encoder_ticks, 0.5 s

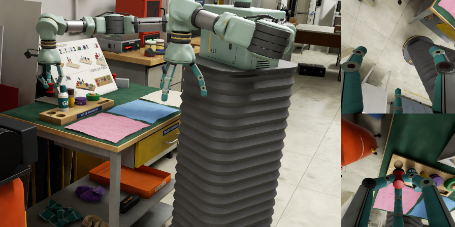R joints 81 41 -76 46 -137 112 -50, 617 -440 953, -1 0 -100, -95 -32 1, 20, tips 0 -16 146, 16 9 146, -17 10 147. L joints 95 42 -82 120 -122 121 -53, 417 176 1065, 0 0 -100, 0 -100 0, 142, tips 0 82 147, 71 -41 147, -71 -41 147. Torso joints 404. Base. Camera 1109 1166 1382, -54 -79 -31, -84 54 6
2974,2513,1182,2577,494,3319,1477,20,0,-16,146,16,9,146,-17,10,147,3134,2529,1117,3415,655,3429,1447,142,0,82,147,71,-41,147,-71,-41,147,404,0,0,2048

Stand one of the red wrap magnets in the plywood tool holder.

2907,2493,1206,2538,511,3234,1497,6,0,-4,141,1,1,138,0,0,138,3133,2529,1116,3415,655,3429,1447,142,0,82,147,71,-41,147,-71,-41,147,404,0,0,2048
